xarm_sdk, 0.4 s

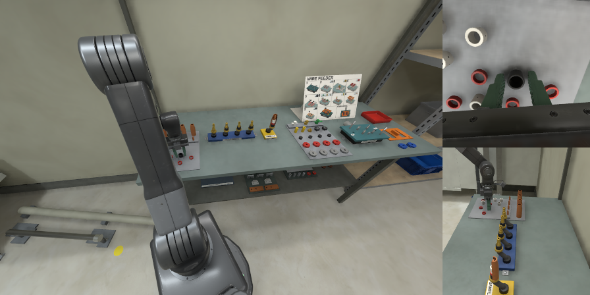R 496 -116 17, 0 0 -100, -22 -98 0, 34. Base. Camera -97 -40 620, 62 -35 -70, -49 -87 0
arm.set_servo_cartesian([496.3, -115.6, 17.0, -180.0, -0.1, -12.8])
arm.set_gripper_position(264)
base.move(0.0, 0.0, 0.0)

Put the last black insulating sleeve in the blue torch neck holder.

arm.set_servo_cartesian([496.5, -115.6, 17.2, -180.0, -0.1, -12.8])
arm.set_gripper_position(1)
base.move(0.0, 0.1, 0.0)
